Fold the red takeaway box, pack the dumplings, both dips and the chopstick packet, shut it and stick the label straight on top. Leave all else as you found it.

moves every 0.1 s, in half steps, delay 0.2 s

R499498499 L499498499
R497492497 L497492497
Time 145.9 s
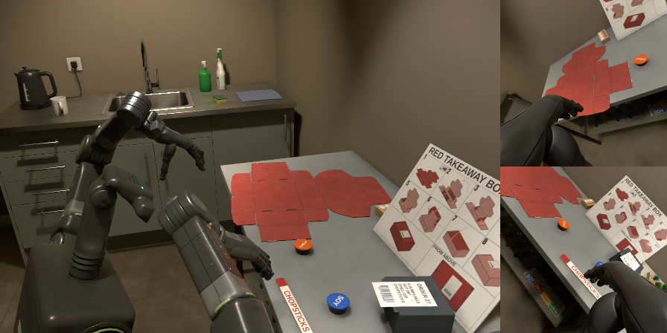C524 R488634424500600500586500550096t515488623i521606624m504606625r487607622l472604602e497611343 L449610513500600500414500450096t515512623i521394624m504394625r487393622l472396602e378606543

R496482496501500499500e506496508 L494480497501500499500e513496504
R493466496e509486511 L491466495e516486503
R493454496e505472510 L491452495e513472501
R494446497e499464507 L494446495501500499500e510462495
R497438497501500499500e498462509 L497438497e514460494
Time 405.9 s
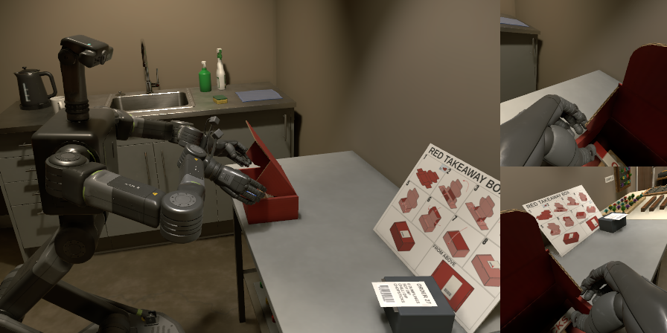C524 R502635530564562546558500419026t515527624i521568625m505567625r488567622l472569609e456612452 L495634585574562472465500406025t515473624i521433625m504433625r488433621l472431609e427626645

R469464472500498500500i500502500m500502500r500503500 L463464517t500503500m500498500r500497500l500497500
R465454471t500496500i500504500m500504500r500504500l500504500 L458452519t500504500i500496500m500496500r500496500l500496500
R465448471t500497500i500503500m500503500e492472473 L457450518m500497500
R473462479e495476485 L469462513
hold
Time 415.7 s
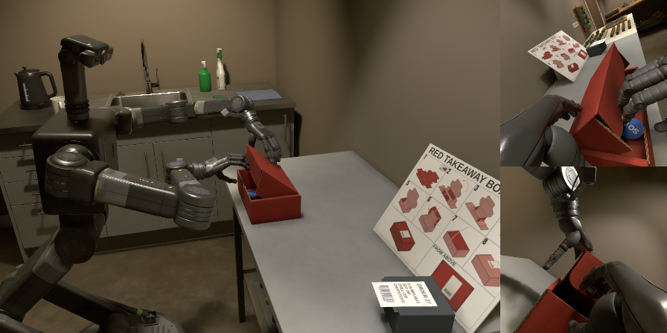C524 R487640571572564528560423523049t515514624i521579625m504578625r487579621l473581609e461619476 L507634586501596473433521571096t515512623i520393624m504394626r487394621l472396602e425607654

R478504494 L460498493
R478506494500496500500 L459502492500500500500i502506502
R478510494 L460510491500500500500i503507503
R483510495m501503500 L466514490
R489506498m501504500 Li503508503
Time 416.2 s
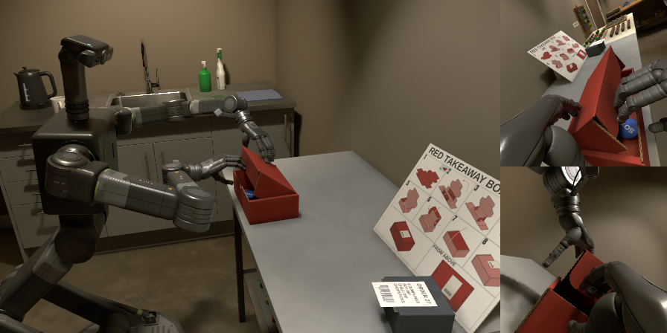C524 R483641570571564529559423524049t515514624i521579625m504577626r487579621l473581609e460621475 L499634585502596473431521570096t515512623i519391623m504394626r487394621l472396602e419607659

R496502499500500503500 L490508493i504509504
Li504510504
Li504511504
R500496500500500500500m500505500
Rm500505501 Li504511504
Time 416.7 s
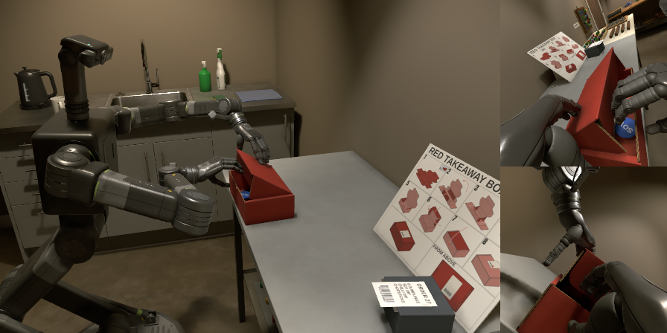C524 R481643570571564529560424524049t515514624i521579625m505577625r487580621l473581609e460623475 L497635585503596472431522569096t515512623i520392623m504394625r487394621l472396602e417607660

R499500499504498490500m499506501e501498499
R500502497510494480500 Li504511504
R498504496513494471500m499506501
R498504496514494470500 Li503511503
R497506497515494468500e493518502 L497508497i502510503
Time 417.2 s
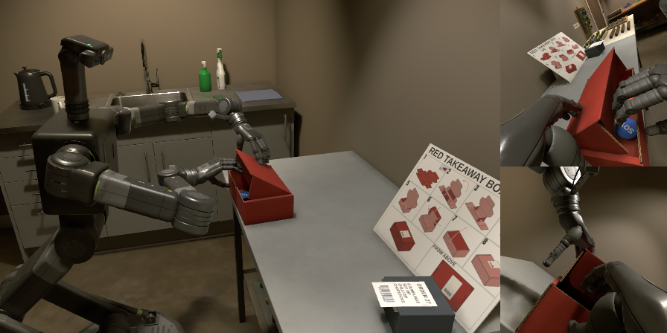C524 R481643570576557533552418522049t515514624i521579625m504578625r487580621l473582609e459624475 L496634585503596472431522569096t515512623i522394624m504394625r487394621l472396602e417607660

R497506500515496468500m500505500
R501508501514498470500 L496508499i501507502
R509508502511500473500t500501501 Li501506502
R514506502508500483500 L493508496i502504501
R521506503 L491510495
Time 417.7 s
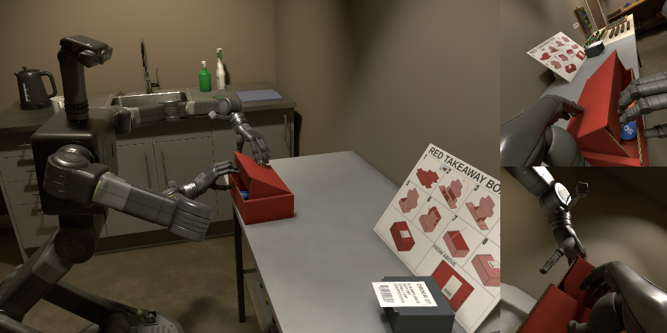C524 R480644570586532540529405514050t515515624i521579625m504580625r487579621l473582609e457629476 L497635585503596472431522569096t515512623i521398625m504394625r487394621l472396602e417607660

R524504503m500503501 L491512495i502503501
R524504503e503494506 L491512495
R520502502t499498500m500503501e503492506 L491512495i503503501
Rm500503501 L491510495
Rt498497500m500503501
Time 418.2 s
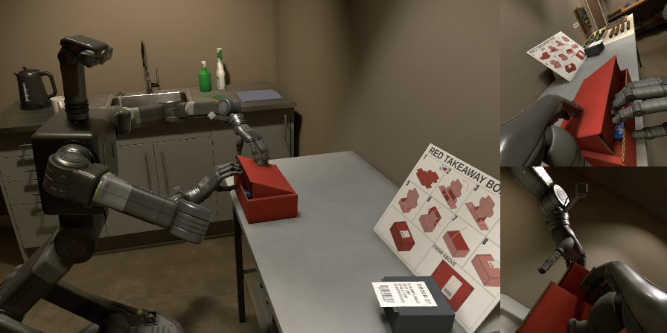C524 R484645571587527541525404511048t516516625i521579625m504580625r487578621l473582609e457629477 L496636585503596472431522569096t515512623i520395624m504394625r487394621l472396602e417608660

Rr500503501
Rt498497500 Li504505502m501501500
R499496499500502497500m500503501r500504501 L496508496
R477494498500506500500 L497510497504504501500
R452490497497508503500r500504501e486532509 L498514496507502498500
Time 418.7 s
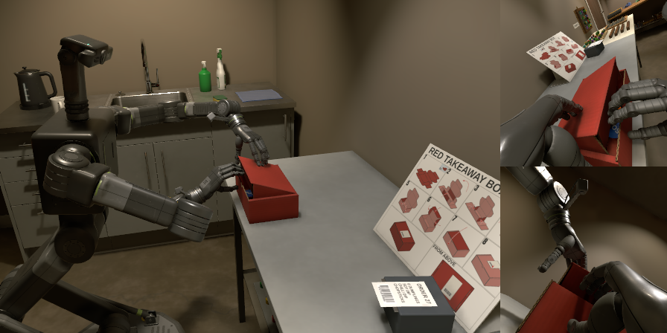C524 R485646571587527540524404511050t515514625i521579625m504579625r488578622l473582609e457629477 L496636585503596472431522569096t515512623i521394624m504393625r487394621l472396602e417608661

R429484489496506510500t500501500e482538499 L498516496510502495500
R428484472495504512500t501502500i500499500m500499500r500499500l500499500e482534484 L498518496511502494500
R452486446496504510500t501507499i500497500m500496499r500498499e478528453 L496522496512502492500i501503501
R485490419498508509500t501502500i500499500r500497499e479516425 L493530496512500490500i500502500
R511492396499510507500e484494404 L493530496512500490500
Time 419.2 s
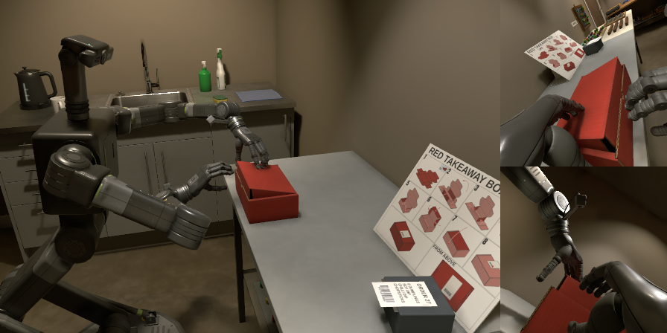C524 R472643568587533536531406513050t514515625i521578625m504581626r488580622l473581609e453637475 L496639585506597477432522570096t515512623i523397625m504394625r487394621l472396602e416608661

R522494390500510506500t500499500m500499500l500499500e487476399 L493530496511500491500i499501500
R527496387499510504500r500499500e481468393 L494526497i499499499
R527496387499510504500i500499500r500499500l500498500e472462394 L496522499506502497500i499496498m500501500
R527496387499510504500t500505500i500497500m500499500r500499500e464458394 L497520500504502501500m500501501
R530496387500512506500t500500501i500499500m499500500r500498500e457454396 Li499495498
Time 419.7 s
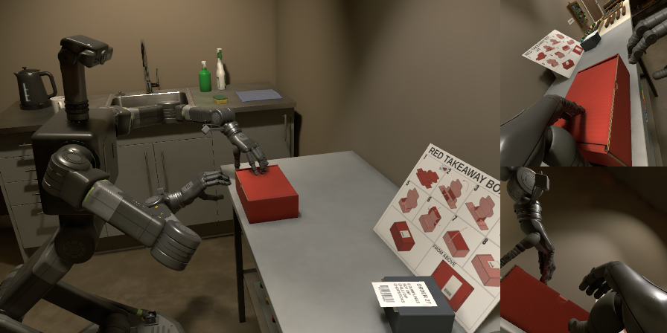C524 R475642542588538528537408511045t515517624i521578625m504577625r488578621l473580609e448632449 L495644584515597483434523571096t515512623i522399626m504393625r487394621l472396602e414609662

R536496389500512506500t500504500i500498500m500498500e451450402 Lm501503501
R542498392500510506500t500499500i500499500l500499500e446448408 L501512499i499496498m501504502
R550498397499508504500e442446415 L501500499i499496498m502505502
R556498400499508504500t500499500i500499500m500499500r500499500l500498500e440448424 L504484498i500495497
R562496402499508504500m500499500e440450438 L504470498i500494497m502505501
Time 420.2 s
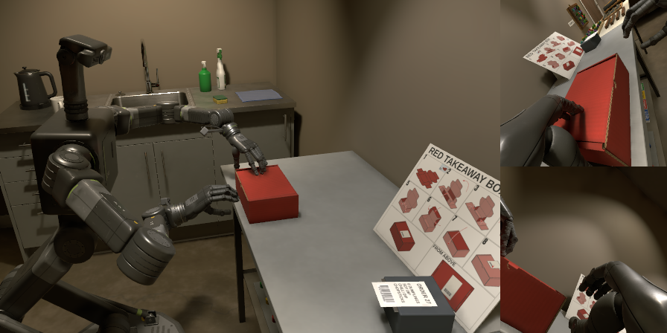C524 R483642515588542521542409508041t515519624i521575625m504575625r488576622l473578609e436620426 L494644584516597483435524572096t515512623i521397625m503391625r487394621l472396602e414610662

R565498405499508504500t500501500r500498500e444456449 L503464500i500496498
R565498405499508504500t500506499i500497500m500499500e448462459 L500474500i500498499m500499499
R565498408499508504500t500501500i500499500m500501500l500499500e455470467 Lm499498499
R566498406499508504500t500504500i500498500m500499500r500499500e460472472 L499498501
R568496408500508503500t500499500i501500500m500500501r500499500l500498500
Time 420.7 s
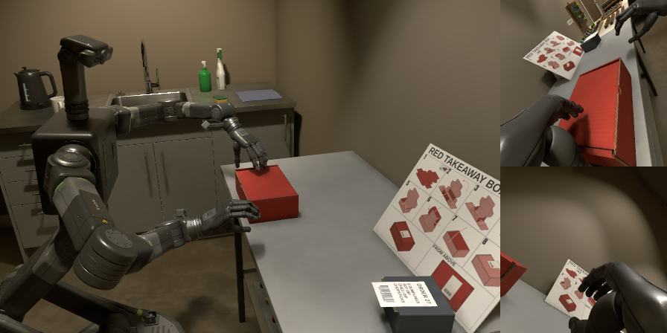C524 R501642489587547514546412506036t515522624i521572625m504574625r488574622l473577609e422609413 L495639584514598484434521572096t515512623i521398625m505395625r487394621l472396602e416607661

R568498408500508503500t500504500i500497500m500498500r500499500
R568496408500508503500t500499500i500499500m500497500r500498500
R566498406497508503500m500498499r500499500
R565496408497508503500t500499500m500498500r500499500l500499500
R566498409499508504500r500499500 L499498501
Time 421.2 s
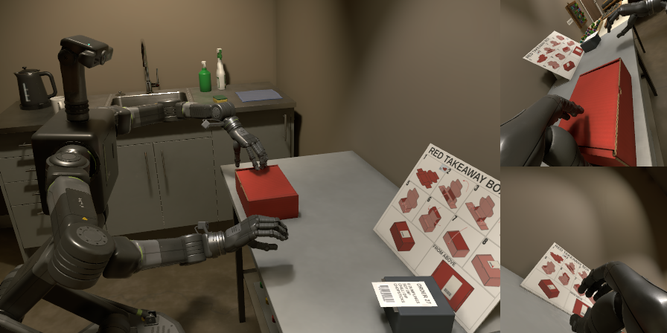C524 R518642465587549508549413503034t515522624i521571625m504572625r488572621l473575609e416605409 L495639584514598484434521572096t515512623i520398625m504394625r487394621l472396602e416607661

R566496409500508503500m500501500l500498500e512494505
R568498408499508504500t500505499i500497499m500499499r500499500
R568496408499508504500t500502500i500498500m500498500r500498500l499498500
R568496408499508504500t500503500m500498500
R566496409500508503500t500498501i500501501m500500501r499500500
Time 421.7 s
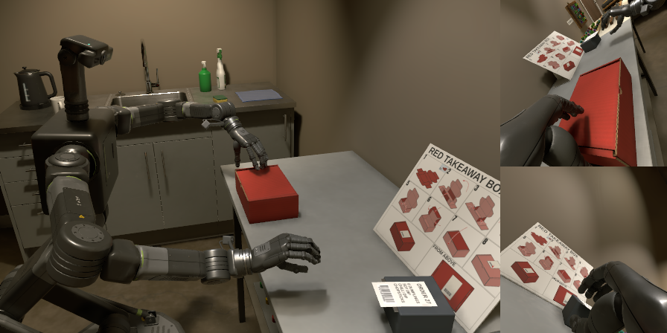C524 R535643442585552502552415501030t515525624i521569625m504571625r488571621l473573609e418604410 L495639584514598484434521572096t515512623i520398625m504394625r487394621l472396602e416607661

R566496409499508501500t500501500i500499500m500499500r500499500l500499500e539504522
R558498418497508503500t500499500i500499500r500500501
R534496450t500501500r500499500
hold
hold
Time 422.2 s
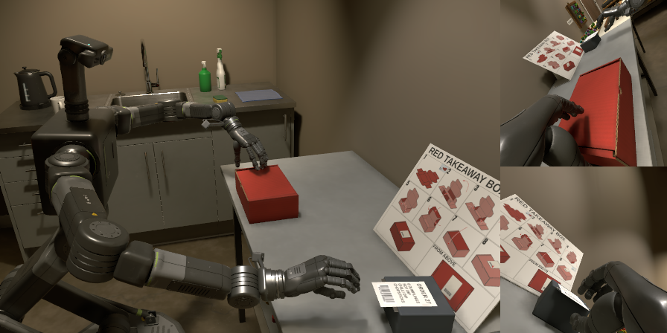C524 R550643421584555497555416498029t515525624i521569625m504569625r487570622l472571609e425605415 L495639584514598485434521572096t515512623i520398625m504394625r487394621l472396602e416607661

hold
hold
R499498501
hold
L499500504
hold
